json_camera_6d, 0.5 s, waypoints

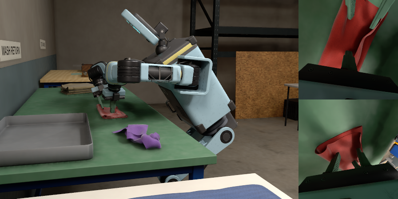R -237 32 1666, 37 91 -20, 93 -35 16, 50. L -199 59 1575, -13 91 39, 88 -7 47, 0. Base. Camera 339, 1 -99 -17
{"right": {"position": [-0.237, 0.032, 1.666], "rotation": [-0.070, 0.245, 0.967, 0.925, -0.346, 0.155], "gripper": 0.050}, "left": {"position": [-0.199, 0.059, 1.575], "rotation": [-0.452, -0.404, 0.795, 0.882, -0.070, 0.466], "gripper": 0.000}, "base": [0.000, 0.000, 0.000]}

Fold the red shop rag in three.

{"right": {"position": [-0.233, 0.040, 1.669], "rotation": [-0.098, 0.244, 0.965, 0.944, -0.284, 0.167], "gripper": 0.056}, "left": {"position": [-0.199, 0.059, 1.575], "rotation": [-0.452, -0.404, 0.796, 0.883, -0.072, 0.465], "gripper": 0.000}, "base": [0.000, 0.000, 0.000]}
